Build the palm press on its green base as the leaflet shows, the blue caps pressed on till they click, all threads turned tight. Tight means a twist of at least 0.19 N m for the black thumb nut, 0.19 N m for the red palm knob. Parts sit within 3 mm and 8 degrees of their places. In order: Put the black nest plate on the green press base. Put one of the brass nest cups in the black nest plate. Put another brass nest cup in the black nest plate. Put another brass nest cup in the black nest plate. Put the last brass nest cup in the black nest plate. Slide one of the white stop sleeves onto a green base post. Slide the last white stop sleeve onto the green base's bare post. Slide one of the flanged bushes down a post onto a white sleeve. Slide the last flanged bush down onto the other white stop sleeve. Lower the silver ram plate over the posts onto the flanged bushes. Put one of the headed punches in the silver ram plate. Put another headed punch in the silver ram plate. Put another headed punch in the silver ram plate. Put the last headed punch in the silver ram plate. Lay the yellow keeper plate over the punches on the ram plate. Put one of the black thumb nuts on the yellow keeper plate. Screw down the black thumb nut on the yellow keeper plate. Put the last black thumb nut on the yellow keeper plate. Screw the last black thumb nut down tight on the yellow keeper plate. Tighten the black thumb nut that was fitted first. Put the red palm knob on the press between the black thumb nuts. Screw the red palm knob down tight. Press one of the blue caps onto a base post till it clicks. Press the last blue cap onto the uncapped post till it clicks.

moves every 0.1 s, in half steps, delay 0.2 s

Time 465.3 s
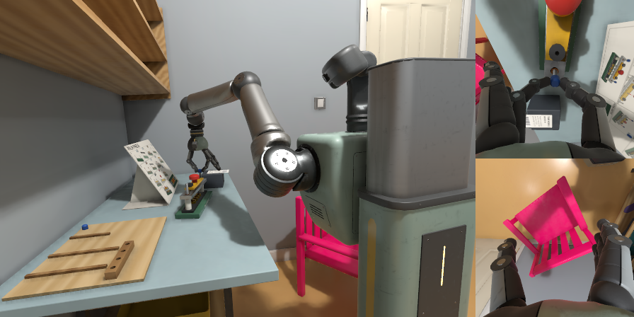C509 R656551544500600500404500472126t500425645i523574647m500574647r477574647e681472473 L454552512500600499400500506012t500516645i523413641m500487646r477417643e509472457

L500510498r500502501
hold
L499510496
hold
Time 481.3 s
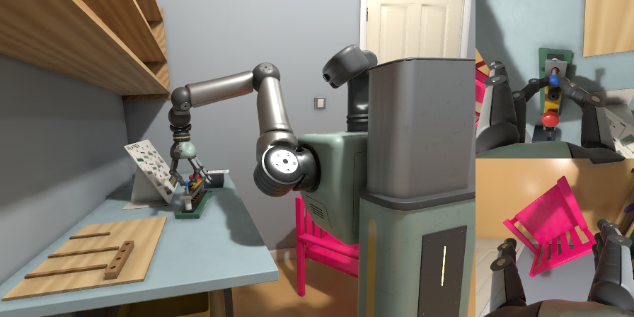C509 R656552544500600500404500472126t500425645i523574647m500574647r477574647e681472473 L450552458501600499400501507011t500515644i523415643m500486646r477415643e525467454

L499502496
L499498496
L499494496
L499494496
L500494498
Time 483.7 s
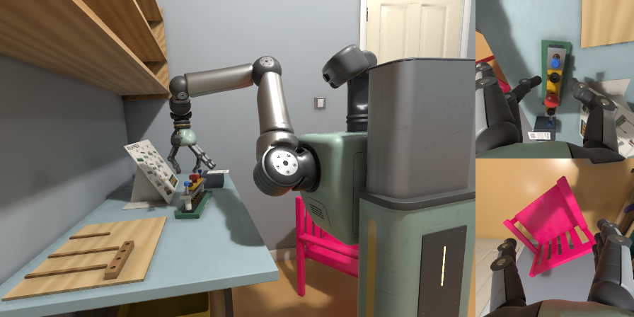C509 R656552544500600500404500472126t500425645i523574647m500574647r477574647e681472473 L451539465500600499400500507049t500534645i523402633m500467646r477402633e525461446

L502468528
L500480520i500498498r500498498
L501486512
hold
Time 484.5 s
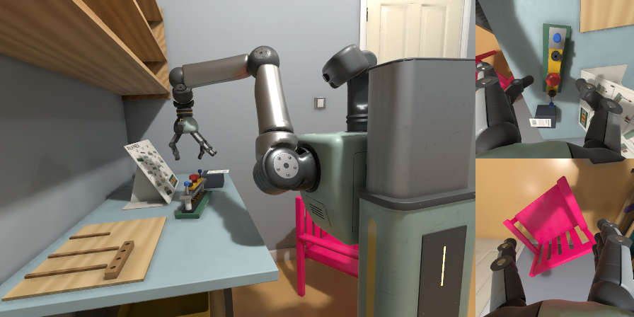C509 R656551544500600500404500472126t500425645i523574647m500574647r477574647e681472473 L451531472500600500400500507069t500544645i523402633m500457646r477400632e522458440

Lr500499499
hold
hold
hold
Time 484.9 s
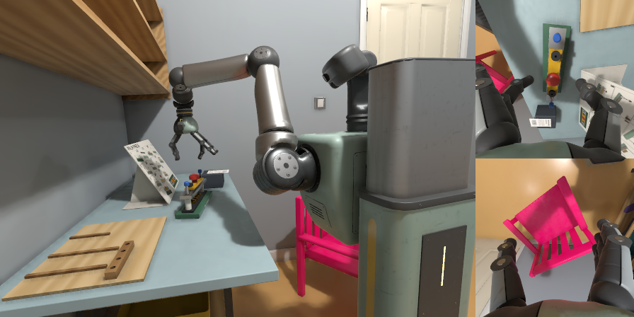C509 R656552544500600500404500472126t500425645i523574647m500574647r477574647e681472473 L451531472500600500400500507069t500544645i523398629m500457646r477398629e522458440

hold
hold
hold
hold
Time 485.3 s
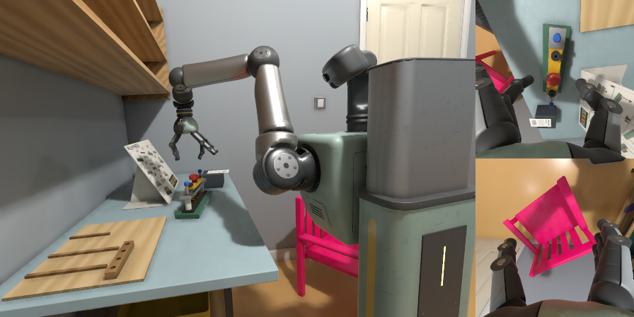C509 R656552544500600500404500472126t500425645i523574647m500574647r477574647e681472473 L451531472500600500400500507069t500544645i523398629m500457646r477397629e522458440

hold
hold
hold
hold
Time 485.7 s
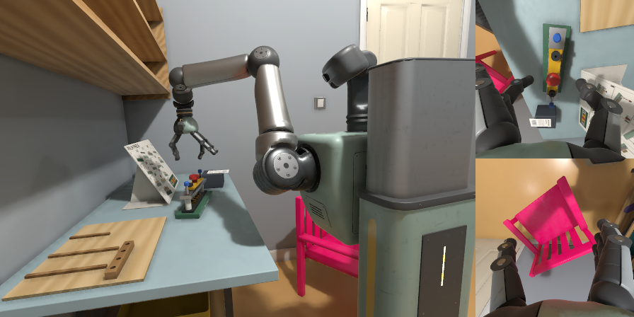C509 R656552544500600500404500472126t500425645i523574647m500574647r477574647e681472473 L451531472500600500400500507069t500544645i523398629m500457646r477397629e522458440

done
